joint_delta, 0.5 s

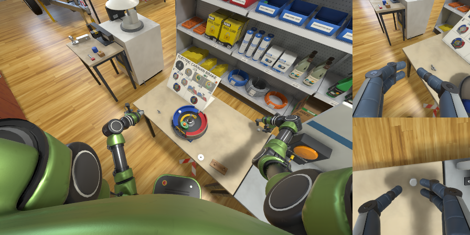R joints 41 30 54 42 -79 75, 578 -560 860, 17 -13 -98, -61 -79 0, 36, tips 0 -27 145, 12 26 146, -12 26 146. L joints 25 -19 128 47 -71 66, 494 318 1028, 72 26 -65, 34 -94 -1, 23, tips 0 20 146, 12 -19 147, -12 -20 147. Torso joints 719. Base. Camera 99 6 1708, 49 6 -87, 12 -99 0

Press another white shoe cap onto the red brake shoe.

R502506480500515493501i500499500m500499500 Lt500500500i500500500m500500500 B500500500
